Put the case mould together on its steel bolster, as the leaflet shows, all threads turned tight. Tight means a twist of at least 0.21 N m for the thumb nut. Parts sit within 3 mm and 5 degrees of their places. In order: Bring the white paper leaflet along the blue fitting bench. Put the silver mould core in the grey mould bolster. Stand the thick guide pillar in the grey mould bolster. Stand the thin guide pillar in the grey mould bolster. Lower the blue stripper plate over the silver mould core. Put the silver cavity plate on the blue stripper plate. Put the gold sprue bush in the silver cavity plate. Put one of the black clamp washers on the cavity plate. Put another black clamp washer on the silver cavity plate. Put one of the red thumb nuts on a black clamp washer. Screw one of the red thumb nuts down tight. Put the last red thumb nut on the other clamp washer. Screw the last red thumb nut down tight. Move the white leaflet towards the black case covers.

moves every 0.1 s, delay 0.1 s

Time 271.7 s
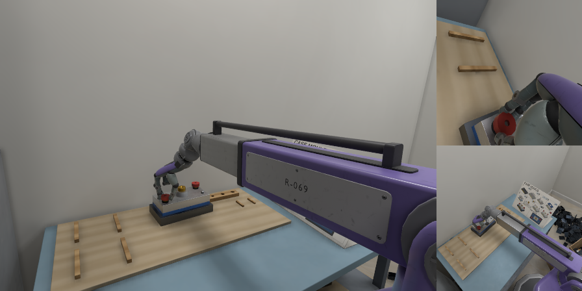C514 R459592447500600498410501545022t513528622i525565623m506565622r492528569l484530559e498540417

R501499499501557500500
R501499499501556500500t506521493r500500497l500501499
R501499499501557499500
R501499499501557498500
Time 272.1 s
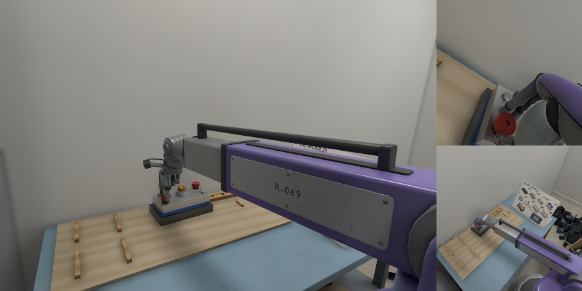C514 R459592447499600498471501596022t513528622i525564623m506565622r492528566l483531558e487540402

R501499499501557498500
R500499499501557499500
R500499499500557499500t506522492m500492497r500501498
R500499500499557499500
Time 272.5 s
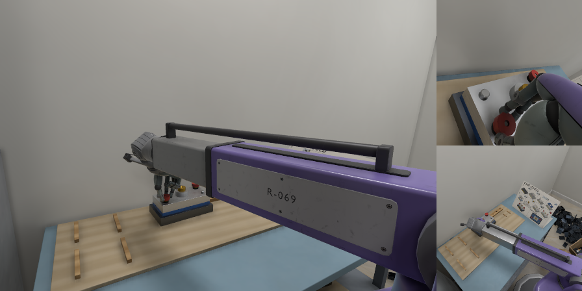C514 R459592447499600500550501586022t513527622i525564623m506565622r492528565l483531557e467540403

R500499500499558499500
R500499500499558499500
R500498500499545498500
R500498500499522498500t508522492
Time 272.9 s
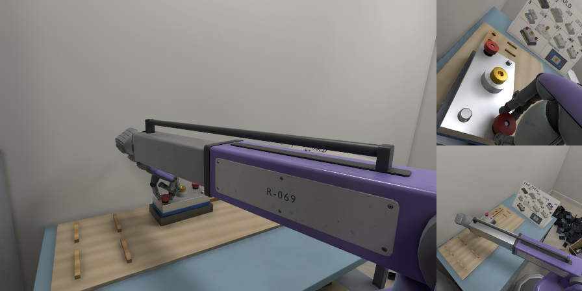C514 R459593447499600501598501521022t513527622i525564623m506565622r492528564l483531556e451540419

hold
R501498500499501500500
hold
Rt506517495i497489498m500493498
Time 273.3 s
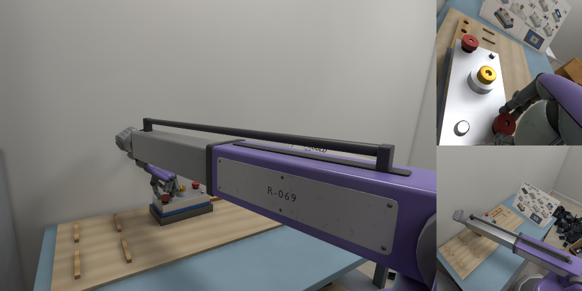C514 R459592447500600500600500501022t514527622i525564623m506565622r492528564l483531556e449541424

R501499500500498500500t502506498i499496499m500498499
R501499500500497500500t500499500i500501500m500501500r500500501
R501499500500495500500r500500501
R501499500500492500500i500501500m500501500r500500499
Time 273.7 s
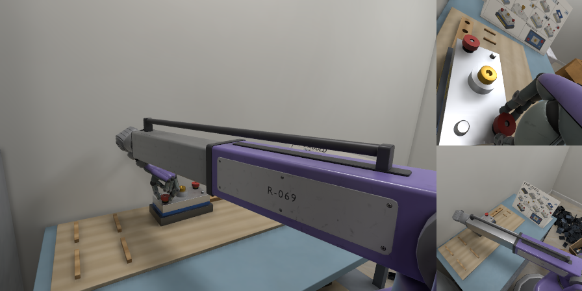C514 R459592447500600500600500503025t513526622i525565623m506566623r492528564l483531556e449541424

R501499499500484500500t501500500i500501500m500501500r500500499
R501499499500474500500t500498500i500503500m500503500
R500499499500461500500t500494500i500508500m500507500r500500503l500499503
R501498499500451500500t501494500i499508500m500508500r499501506l499500504
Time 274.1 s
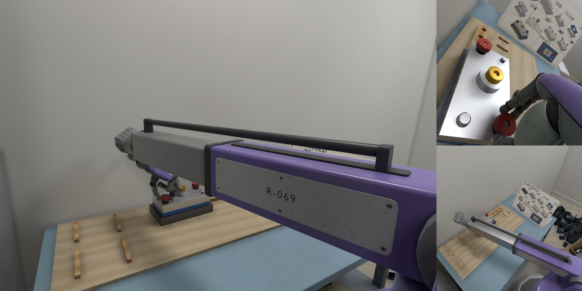C514 R459593447500600500597500526028t514525622i525568624m506568623r492528565l483531557e451541418

R501498499501446500500t501498500i499504499m500504500l499500507
R502499499501445501500t501501500r499503506
R502499499501445501500m500498500r500502507l500501509
R502499498500444501500i500499500r500501506
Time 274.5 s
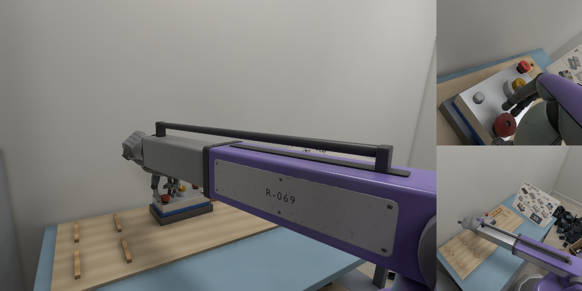C514 R459593447501600499554500584039t515521622i524574623m506574623r492530571l482531563e465540404

R501499498500444501500
R502498499501445501500l500501502
R502498500501445502500l500501502
R503499500500445502500
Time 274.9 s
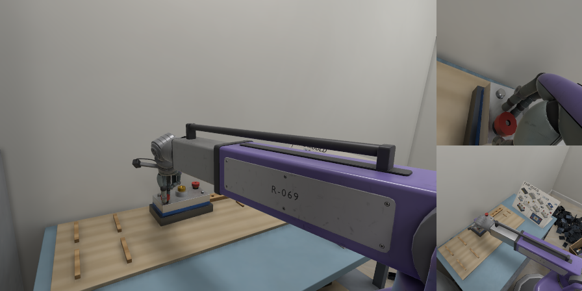C514 R459593446502600499476501597036t515522622i524573623m506573623r492531578l482532569e484540401

R503499500500445501500
R502499500500444501500
R501498500499444502500
R501498501498444502500
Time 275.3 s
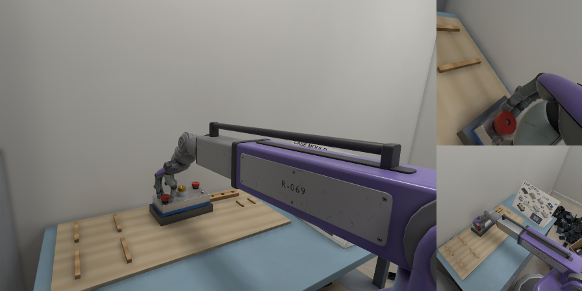C514 R459593446502600501414501551036t515522622i524573623m506573623r492531578l482532570e497540414

R501498501498444501500
R501499500499444501500
R502499500499444501500
R502498500498444500500
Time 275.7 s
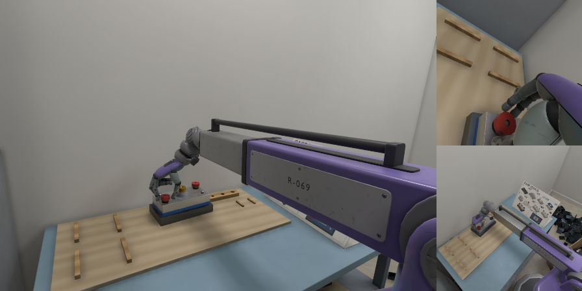C514 R459593447501600502403501474036t515522622i524573623m506573623r492531578l482532570e497540435

R501498500498444499500
R500498499498448499500
R501498499498466500500
R501498499499487500500
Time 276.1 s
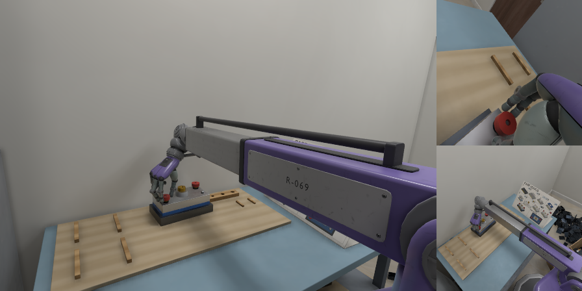C514 R459593447500600501450501413036t515522622i524573623m506573623r492531578l482532570e482541450

R502498499
hold
hold
R501499500500501500500t500504500i500497500m500497500
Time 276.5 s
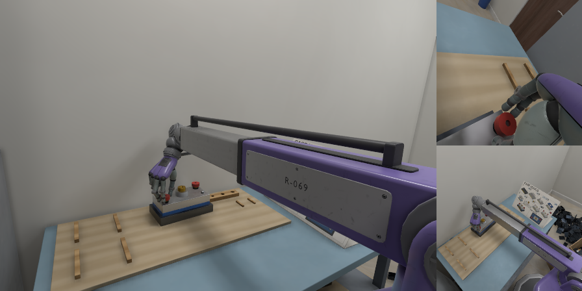C514 R459592447500600500460500408036t515522622i524573623m506573623r492531578l482532570e480541452

R501499499500503500500t500505500i500495500m500495500
R501498499500504500500t500505500i500495500
R502498499500504500500t500505500i500495500m500495500
R502498499500503500500t500505500i500495500m500495500
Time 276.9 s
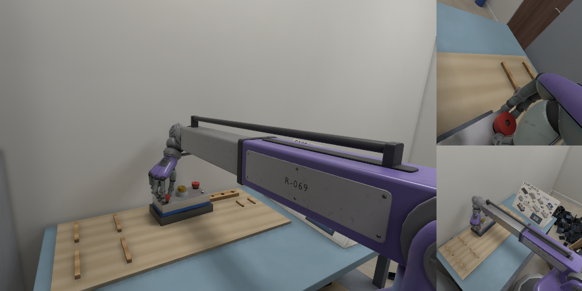C514 R459593447500600500457500410028t515526622i524569623m506569623r492531578l482532570e480541451

R502499499500504500500t500501500i500497500m500499500
R501499500500508500500t502512496i499494499m500494498r500500498l501500499
R501499500500514500500t503524491i498489497m500488495r500499496l501499496
R501499500500524500500t504527489i498487496m500486494l502499496
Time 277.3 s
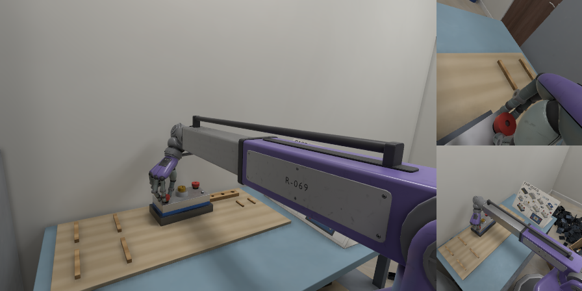C514 R459592447500600500451500413025t514527622i524566623m506568623r492531578l482532570e482541451

R501499499500534500500t503521492i498489497m500488495r500499496l502499496
R502498499500540501500r500499496l502500496
R502498499501541501500t503524491i497488497m499487495r500499496l501499496
R501498499501541501500t503526489i497487496m499485494r500499496l501499496
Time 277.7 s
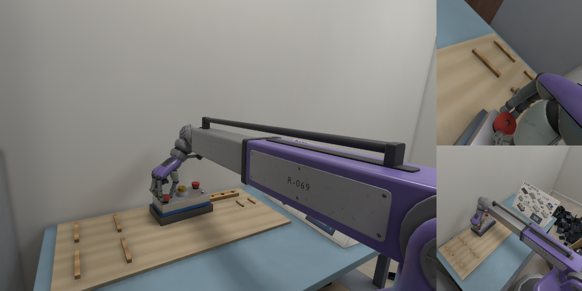C514 R459593447501600499418500443023t515529622i524566623m507567623r492530574l483531565e491541444

R501498499501541500500t503529487i497485496m499484493r500499496l500499496
R501498499501540500500r500499496
R501498499501540501500r500499496l500500498
R501498499501540501500r500499496l500501498
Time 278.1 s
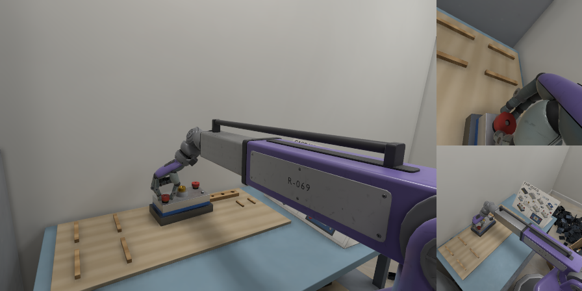C514 R459593447501600500400501498023t516529622i523566623m506567623r492528569l483530559e498540429

R501498500500540500500
R501498500500540500500
R501498500501540500500r500501498
R501498499501540500500
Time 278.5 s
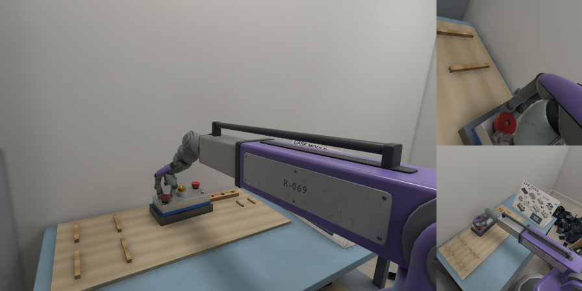C514 R459593447500600499416501553023t516529622i523566623m506567623r492528566l483531557e498540414

R501498500501541500500
R501498500501541500500r500501498
R501498500501541500500
R501498500500540500500
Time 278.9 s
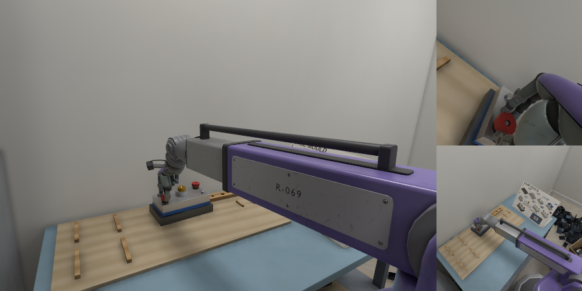C514 R459593447500600500459500591023t515529622i523566623m506567623r492528565l483531557e489541403

R502498500500541499500
R502498500500541499500
R502498500500541499500
R503498500500541500500
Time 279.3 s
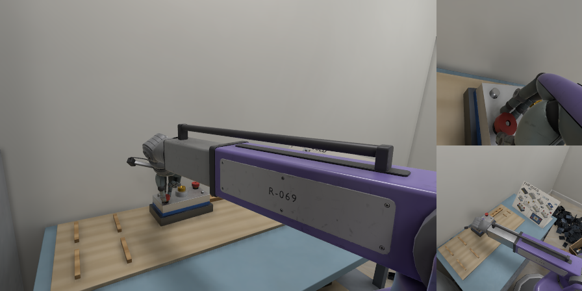C514 R459593447500600500516500599022t512529621i524565623m506567623r492529564l483531557e476541400

R503498500500541500500
R502498499499541499500t512529487i498486496r499500498
R502498499499541499500
R502498499499542500500t516529487m499486494
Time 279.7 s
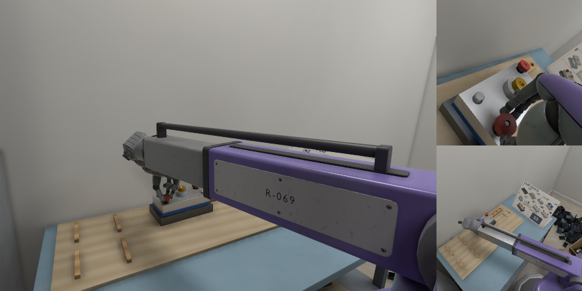C514 R459593447499600501568500574020t506530621i524564623m506566622r492529564l483531557e461541406

R501498499499539500500
R501498500499530499500t519529487l501500500
R501499499500488500500
Rt522529486i496488496m499484493
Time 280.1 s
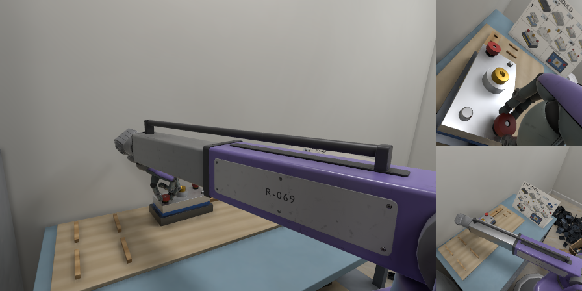C514 R459593447500600500595500530019t504530620i525563622m507566622r492529564l483531557e452541417

hold
R501499501t518530486i496484495m499486494
hold
Rt511517494i498491498m499492497r500500499
R501498501t501502500i500499500m500499500r500500499l500500501
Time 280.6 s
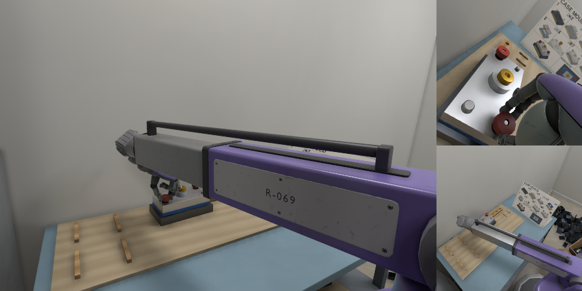C514 R459593446500600501587500549021t509530621i525565623m506565622r492529564l483531556e455541412

R501495500t500499500i500501500m501501500r499500500l499500500
R501491500r499500500l501500500
R501485500i500501500m500501500r500501500l501500500
R501480500t501500500i500501500m500501500r501500500l501500500
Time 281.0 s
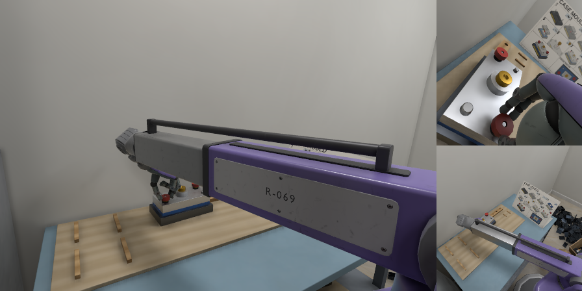C514 R459591447500600500588500548025t508527621i525566623m507567622r492529564l482531556e455540412

R501472499t502496500i500505500m500505500r500500502l500500502
R501463499t504492500i499509500m500509500r499501505l500499505
R501455499t504490500i499512500m500511500r499501506l500500509
R501452499t504489500i499513500m499512500l500500506
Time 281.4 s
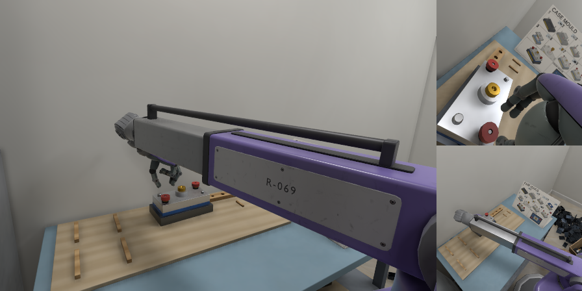C514 R459578447500600501588500548036t511523621i525573623m507574622r492529568l482530559e455530412

R501460500t502489500i499512500m500512500r500501503l500502508
R501478500t502489501i500512500m500512501r500501503
Rt501491501i500509500m500509501r500501503l500501506
R502499499m500504500r500501503
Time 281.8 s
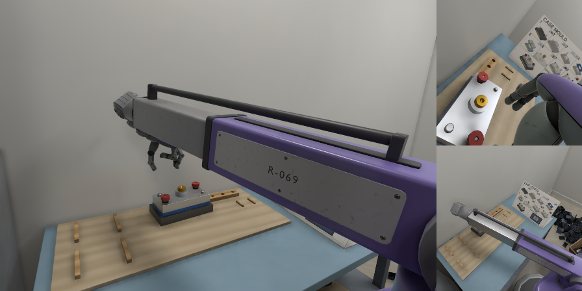C514 R459565447499600501588500548064t515509622i524589623m507589623r492531574l482532567e455517412

Rt500497500i499500500r500501502l500501502
Rm500499500r500500502l501501502
Ri500498500
R510496501500500501500t500505500i500498500m500497500
R530491504499500503500t500508500i500495500m500494500l500500501
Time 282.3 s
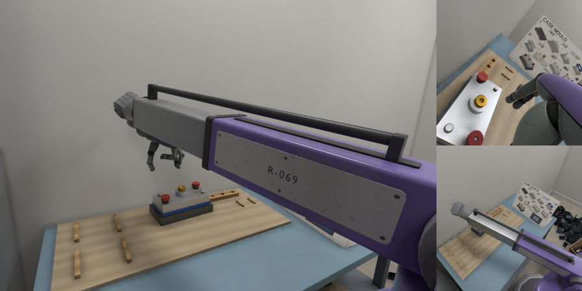C514 R459565447500600500588500548070t515505622i523590623m507590623r492532578l482532570e455517412

R546486506498500504500t500511500i500493501m500491500
R552484507498500504500t500509500i500493500m500489500
R552484507498500504500i500495500m500495500
R552484507498500504500i500498500m500496500
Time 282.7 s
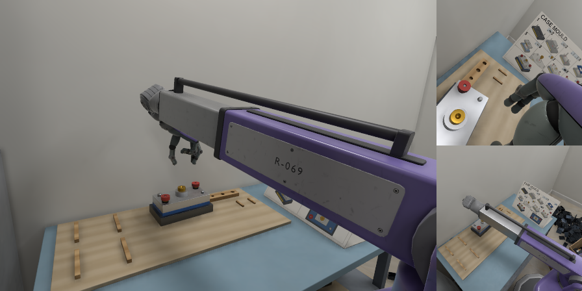C514 R477560449494600498588506548050t515516622i523582623m507580623r492531578l482532571e471512414

R552484507498501503500t500497500i500496500
R551485507498501503500t500498500
R551484508498500504500t500501500
R551484507498500504500t501506499m500496499l501500500
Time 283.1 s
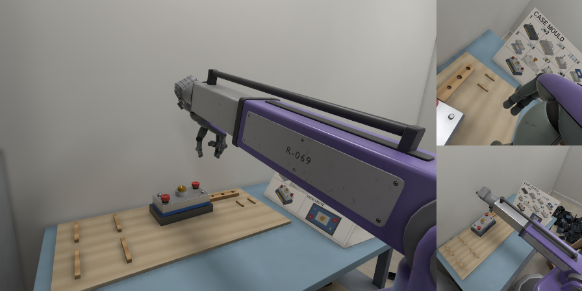C514 R498554453488599495587513547047t515516622i523578623m506577623r492531578l482532571e492506417

R552484507498501503500t500500499m500500499
R552484507498501503500t500500499i500499500m500499500
R552485507498500504500t500499500m500502500
R552485507498500504500
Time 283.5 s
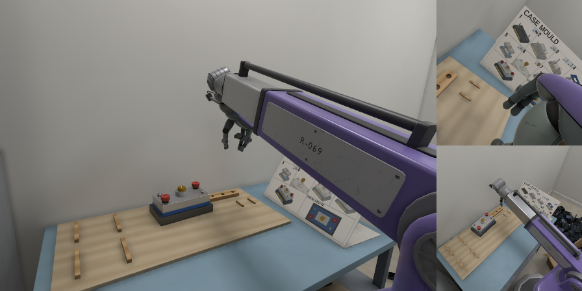C514 R519547456482598492587520546044t515518621i523577623m506576623r492531578l482532570e513499421

R552485507498500503500m500501500
R551484507498500503500
R551484507498501504500
R552485507498501504500
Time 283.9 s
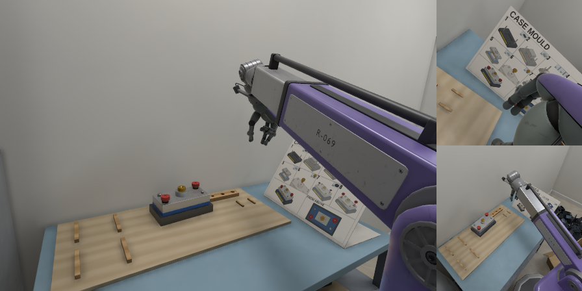C514 R540541459477597488585526545044t515518622i523577623m507577623r492531578l482532570e534493425

R551485507498500503500
R552485507498500503500
R551485507498500503500
R551485507498500504500
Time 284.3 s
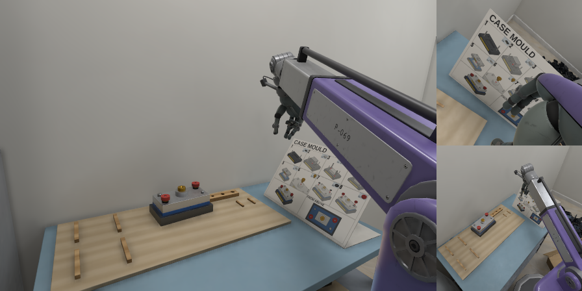C514 R562535462471595485584532544044t515518622i523577623m507577623r492531578l482532570e554487429

R551486508498501504500
R551487510498501503500
R551490513498500503500
R550493517498500504500
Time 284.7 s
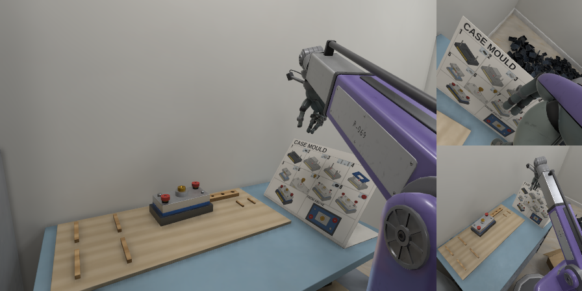C514 R583529466466592482582539542044t515518622i523577623m507577623r492531578l482532570e575481435

R549496520498500504500
R548498522498500503500
R547501523498501503500
R547505523498501504500
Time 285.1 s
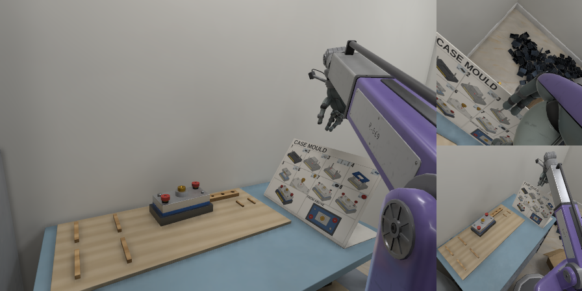C514 R603528475460589479579545541044t515518622i523577623m507577623r492531578l482532570e595479445

R542513520499500503500
R533526515500500502500
R522533510
R511531505
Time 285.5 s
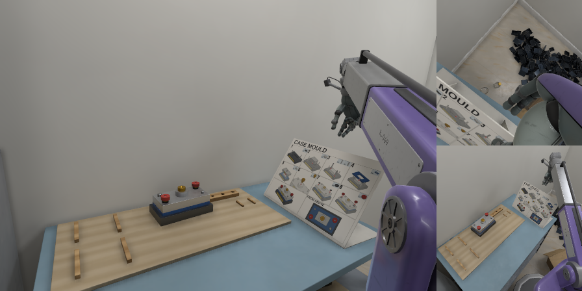C514 R619536483456587477577550540044t515518622i523577623m507577623r492531578l482532570e613483456

R504521501
R501510499
hold
hold
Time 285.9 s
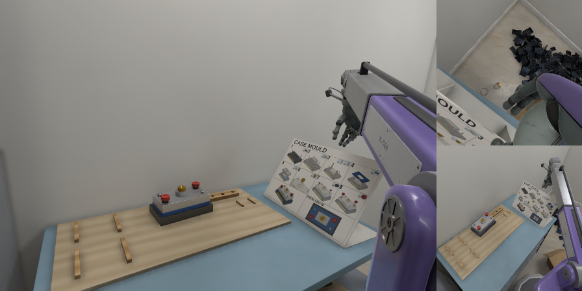C514 R621544484456587478577549540044t515518622i523577623m507577623r492531578l482532570e616492457

hold
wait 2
R499498499
hold
hold
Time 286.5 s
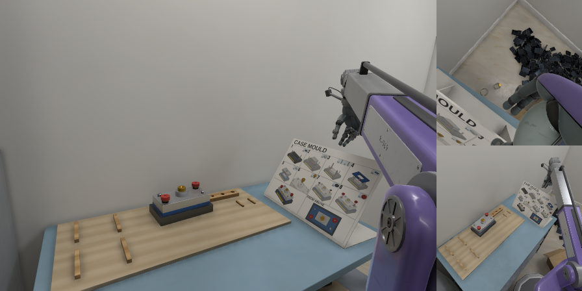C514 R621544484456587478578549540044t515518622i523577623m507577623r492531578l482532570e616492457

hold
R496507496t500502500i500497500m500497500
R491516494t500504500i500495500m500495500
R489520494t500504500i500495500
R490519494t500504500i500495500m500496500
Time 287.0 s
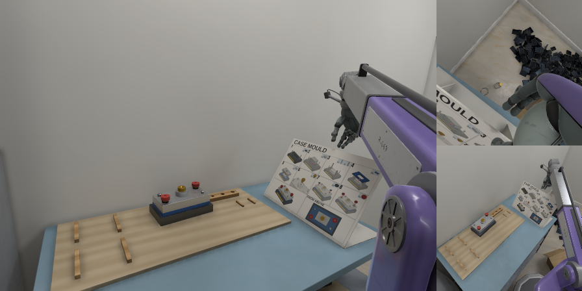C514 R619547483456587478578549540040t515520622i523574623m506575623r492531578l482532570e614495456

R491519494t500503500i500495500m500496500
R491517494t500503500i500495500m500496500
R492515495t500503500i500494500m500496500
R494511496t500504500i500494500m500496500
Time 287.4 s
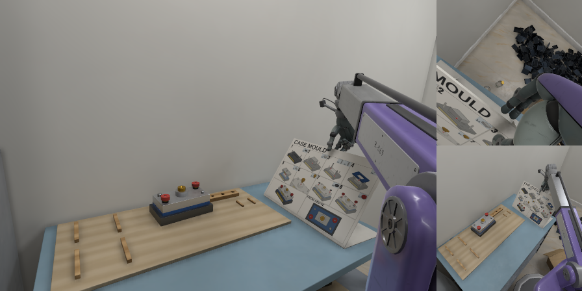C514 R615555481456587478578549540030t515524622i523568623m506570623r492531578l482532570e610502453

R496506497t500504500i500494499m500496500
Rt499504500i500494499m500496500
R500499499t499504500m500496500
Rt500504500i500498500m500496500
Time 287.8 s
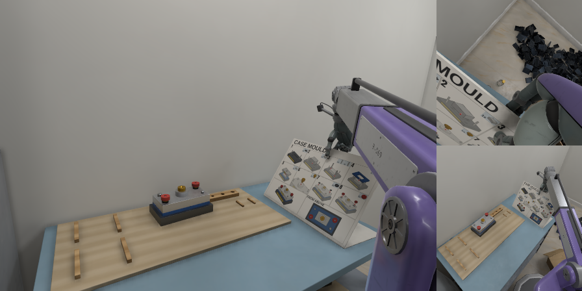C514 R613559480456587478578549540020t515528622i523561622m506565623r492531578l482532570e609505452

Rt500504500i500498499m500496500
Rt500504500i500496499m500496500
Rt500505500i500499500m500496500
Rt500505500i500502501m500496500
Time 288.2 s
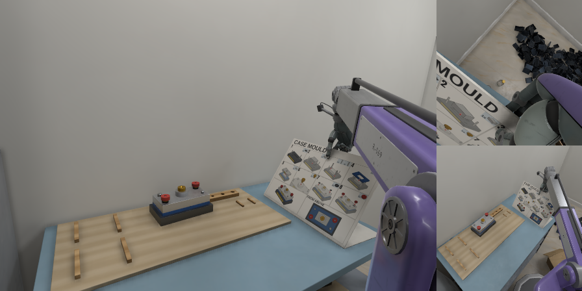C514 R613558480456587478578549540011t515533622i523557621m506560623r492531578l482532570e609505452

Rt500504500i500501500m500495500
Rt500504500i500497499m500495500
Rt500504500i500497499m500495500
Rt500499500i500502501
